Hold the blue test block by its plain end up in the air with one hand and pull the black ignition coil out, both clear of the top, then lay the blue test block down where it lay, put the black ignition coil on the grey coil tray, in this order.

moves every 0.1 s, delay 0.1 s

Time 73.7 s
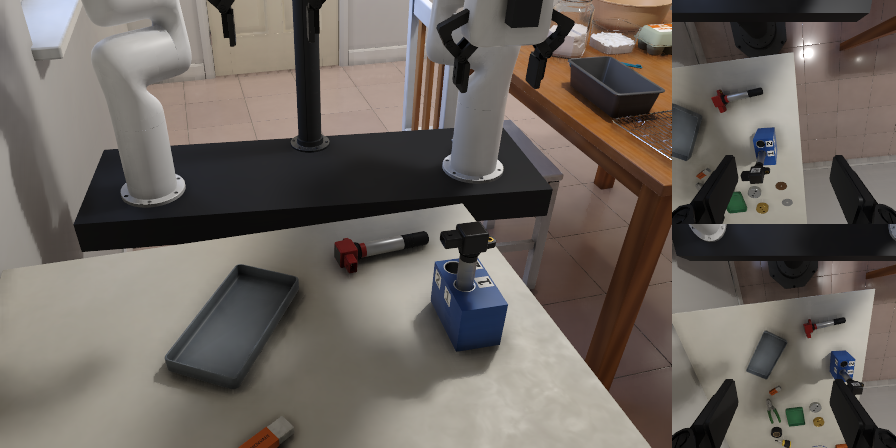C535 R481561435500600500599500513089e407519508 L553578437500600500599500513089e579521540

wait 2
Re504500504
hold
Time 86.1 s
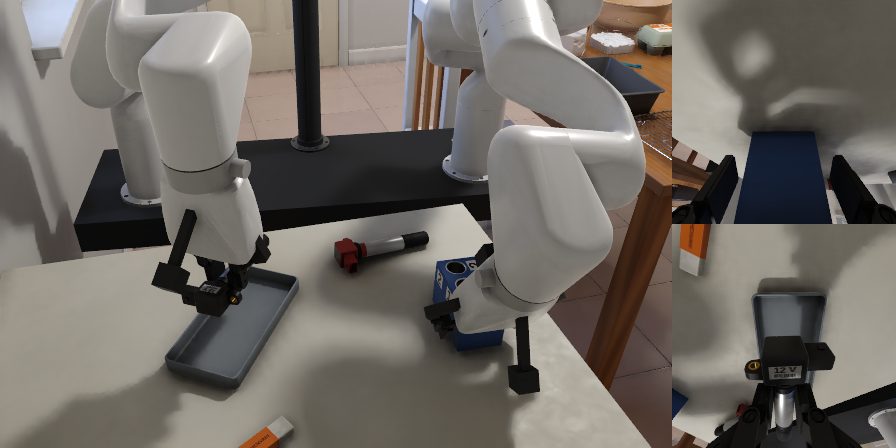C535 R467623390502599514406497534021e450537484 L545639390491587549402500481089e558562462

R499516500
hold
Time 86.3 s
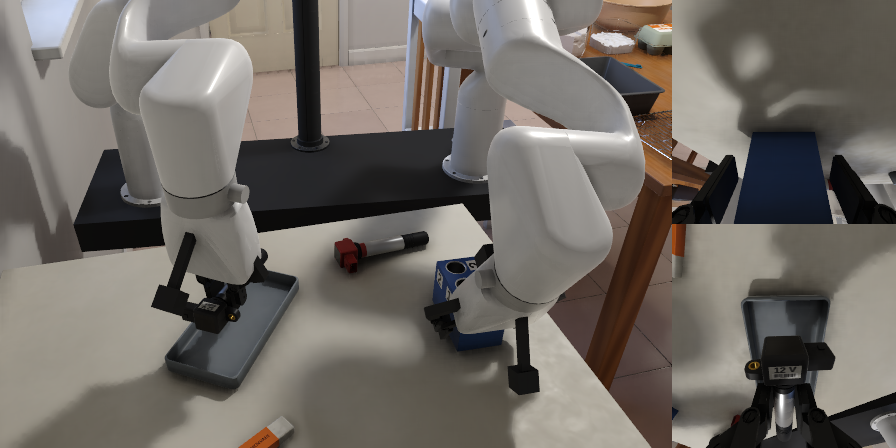C535 R466628390502599514406497534021e451538483 L545639390491587549402500481089e558562462

R499502500
hold
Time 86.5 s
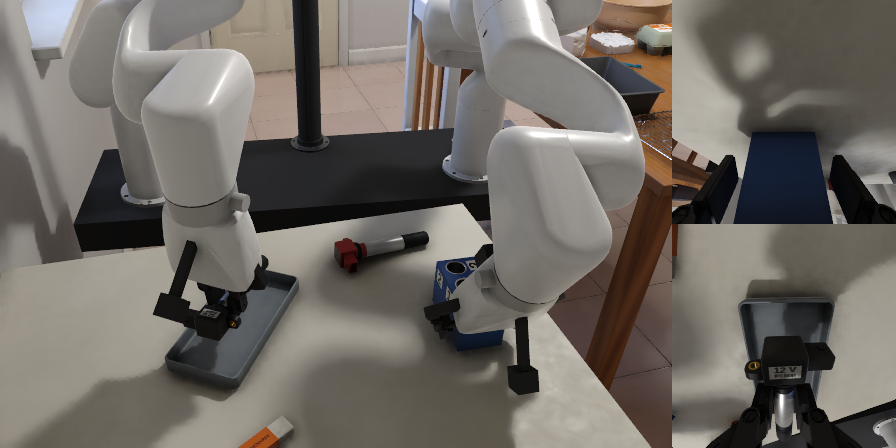C535 R466629390502599514406497534021e451538483 L545639390491587549402500481089e558562462

hold
R500503500 L500495499499500500500
R500507500 L501489497497500500500
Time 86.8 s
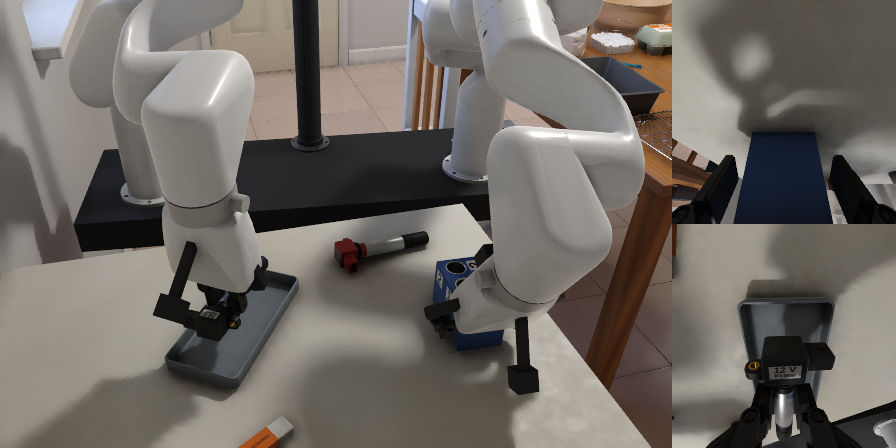C535 R466629390502599514406497534021e452538483 L545639391491587549402500481089e558562462

R500514501501500501500 L501479494494500499500
R500517500 L502472493493500498500
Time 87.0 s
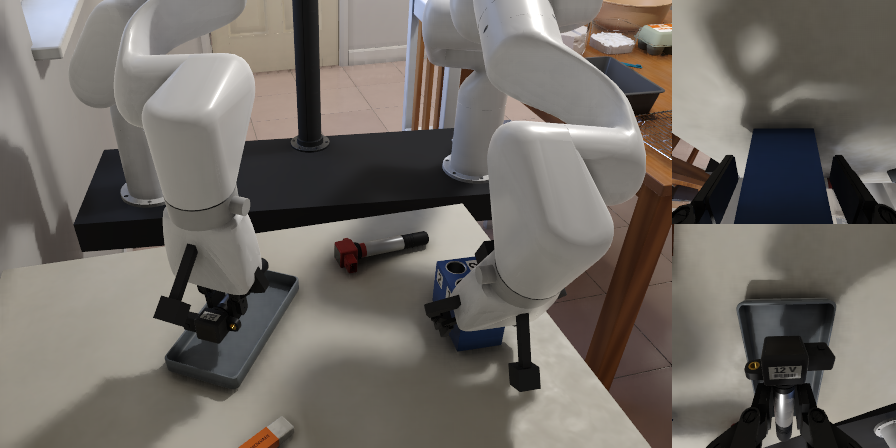C535 R466631390502599514406497534021e453539482 L545636390491588546402500481089e558558464

R500519500 L502466495491500498500
R499518500e502504495 L503461499490500498500
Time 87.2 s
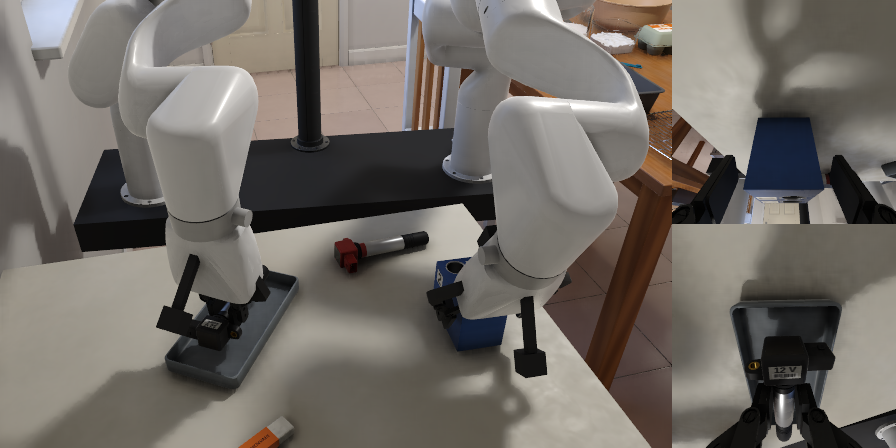C535 R466635390501599515406496534021e454541481 L546630388492591541402500481089e557554467

R499513500 L503459505491500498500
R500508500500500500529 L503462510492500498500
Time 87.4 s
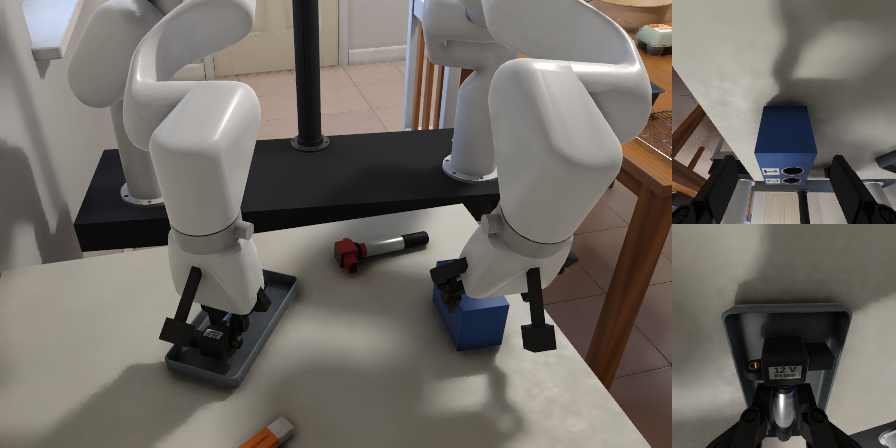C535 R466639390501599515406496534021e454542480 L546621388493594534402500481089e557546473

L503470513494500499500
L503475510495500499500
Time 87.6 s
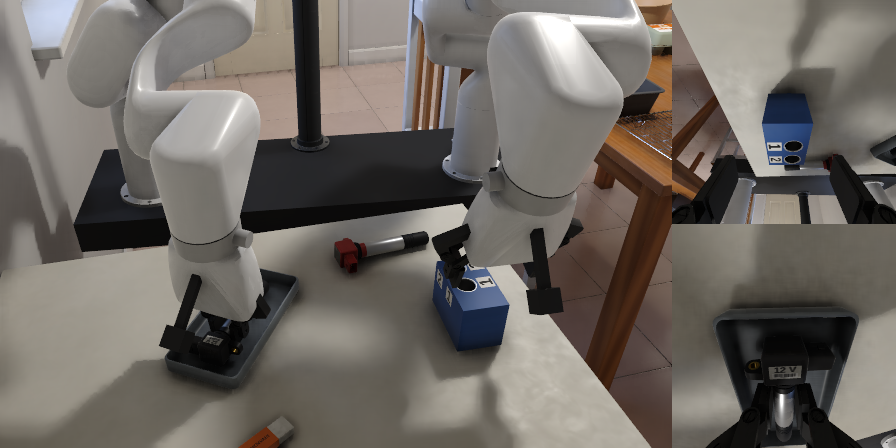C535 R466640390501599515406496534029e454542480 L547614391494595530402500481089e558540479

L501487507
L500493504
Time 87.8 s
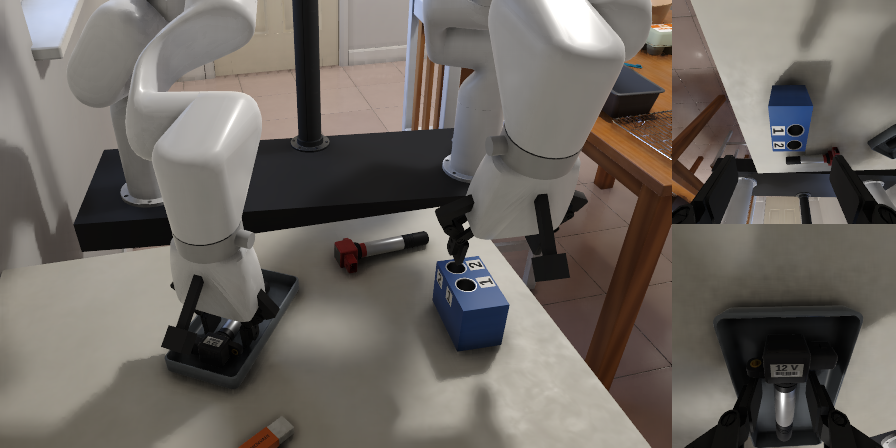C535 R466640390501599515406496534050e454542480 L547609393495596527402500481089e558537481

R500498500 L500497501500500500500
R500494500
